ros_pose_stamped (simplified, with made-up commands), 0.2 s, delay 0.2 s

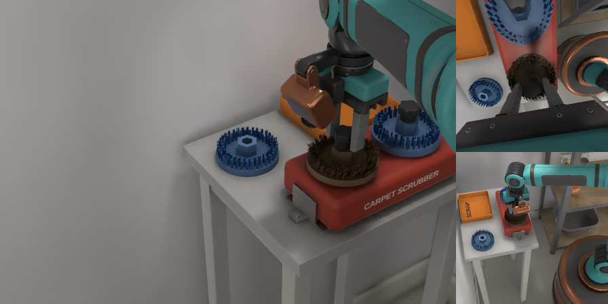R 551 -189 127, 0 0 -100, -99 -12 0, 43. Camera -140 375 753, 71 -37 -60, -49 -87 -3
pose: {position: {x: 0.5507, y: -0.1895, z: 0.1271}, orientation: {x: 0.750, y: -0.662, z: -0.001, w: 0.000}}
gripper: {position: 0.0426}

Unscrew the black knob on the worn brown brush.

pose: {position: {x: 0.5508, y: -0.1897, z: 0.1270}, orientation: {x: 0.335, y: -0.942, z: 0.000, w: -0.001}}
